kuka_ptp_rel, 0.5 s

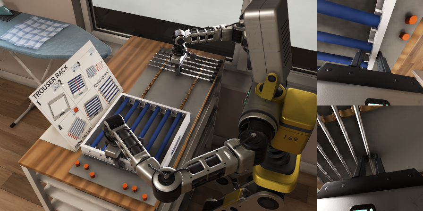R joints 87 55 -91 84 89 -87 29, 498 -334 26, -1 0 -100, 1 100 0, 22. L joints 84 51 -82 85 86 -93 33, 503 298 49, 0 0 -100, 1 100 0, 36. Torso joints 381. Base. Camera 67 906 1063, 29 -65 -70, -92 -39 -2

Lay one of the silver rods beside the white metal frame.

R: PTP_REL {A1 -0.12, A2 -0.02, A3 -0.03, A4 -0.03, A5 -0.07, A6 0.11, A7 -0.01}
R: GRIP(5.8)
L: PTP_REL {A1 -0.13, A2 -0.04, A3 -0.02, A4 -0.09, A5 -0.04, A6 0.09, A7 -0.03}
L: GRIP(4.6)
